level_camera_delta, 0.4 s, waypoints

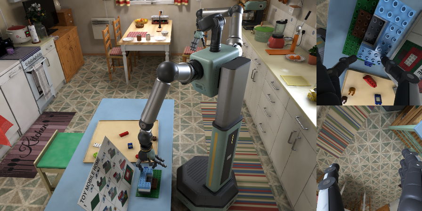R 345 716 1995, 0 100 0, -76 0 -65, 126, tips 0 -75 145, 23 74 147, 0 74 147, -23 74 147. L -92 1020 880, -1 100 0, -97 -1 -24, 51, tips 0 35 145, 23 -100 132, 0 -34 147, -23 -98 133. Base. Camera 1112, -2 56 83, 100 3 0

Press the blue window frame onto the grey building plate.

R499500499500500500500 L498491500500500500503t500503499i500498498m500498500r500496496 B500500500
